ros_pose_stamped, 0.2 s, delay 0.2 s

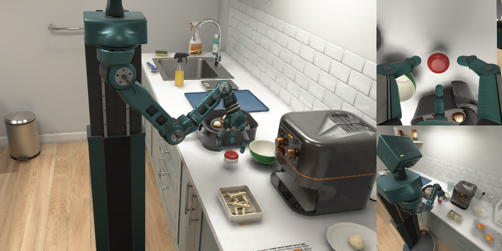R 30 465 101, 0 0 -100, -81 -59 0, 82, tips 0 -50 152, 43 25 152, -43 25 152. Base. Camera 1335 -107 878, -86 25 -44, 25 97 5
pose: {position: {x: 0.0296, y: 0.4654, z: 0.1008}, orientation: {x: 0.891, y: -0.454, z: 0.000, w: 0.000}}
gripper: {position: 0.0819}
thumb: {thumb_x: 0.0000, thumb_y: -0.0495, thumb_z: 0.1520}
index: {index_x: 0.0426, index_y: 0.0246, index_z: 0.1523}
middle: {middle_x: -0.0425, middle_y: 0.0246, middle_z: 0.1523}
base: {forward: 0.0000, left: 0.0000, turn_left: 0.000}

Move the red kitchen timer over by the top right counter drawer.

pose: {position: {x: 0.0273, y: 0.4679, z: 0.0722}, orientation: {x: 0.891, y: -0.455, z: -0.001, w: 0.000}}
gripper: {position: 0.0824}
thumb: {thumb_x: 0.0000, thumb_y: -0.0497, thumb_z: 0.1520}
index: {index_x: 0.0428, index_y: 0.0249, index_z: 0.1523}
middle: {middle_x: -0.0427, middle_y: 0.0249, middle_z: 0.1523}
base: {forward: 0.0001, left: 0.0000, turn_left: 0.000}
